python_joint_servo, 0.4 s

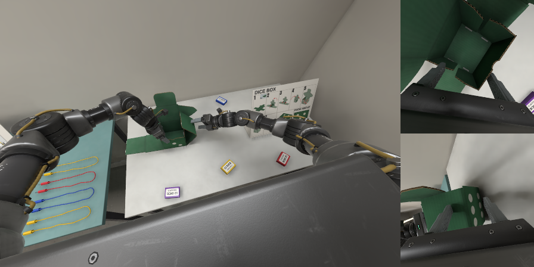R joints 41 35 -68 77 -21 6 121, 603 -129 101, 44 75 -49, -4 -53 -85, 70. L joints 71 15 -93 74 -62 -14 68, 574 68 116, 12 -23 -97, -97 -25 -6, 95. Torso joints 942. Base. Camera 114 -19 765, 53 -14 -84, -26 -97 0
right.servo_j([0.723, 0.617, -1.194, 1.343, -0.374, 0.110, 2.119])
right.gripper.move(0.070)
left.servo_j([1.242, 0.260, -1.622, 1.294, -1.080, -0.240, 1.189])
left.gripper.move(0.095)
torso.move(0.942)
base.move(0.000, 0.000, 0.000)

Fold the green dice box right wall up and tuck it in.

right.servo_j([0.843, 0.526, -1.230, 1.456, -0.535, -0.236, 2.207])
right.gripper.move(0.078)
left.servo_j([1.234, 0.243, -1.627, 1.244, -1.084, -0.200, 1.165])
left.gripper.move(0.094)
